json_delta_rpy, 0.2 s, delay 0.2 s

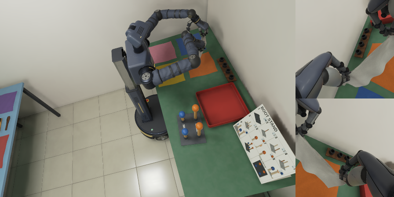R 534 90 216, 4 -2 -100, 97 -24 5, 0, tips 15 38 125, 23 49 125, 8 49 124, -10 43 56, -22 42 51. L 609 251 216, 5 -1 -100, -79 62 -5, 0, tips 14 -38 125, 24 -48 125, 7 -49 126, -10 -43 56, -22 -42 50. Base. Camera 176 -1062 1489, -10 53 -84, 97 -15 -21

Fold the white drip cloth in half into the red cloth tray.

{"base": {"forward": 0.2, "left": 0.0, "turn_left": -0.7}}
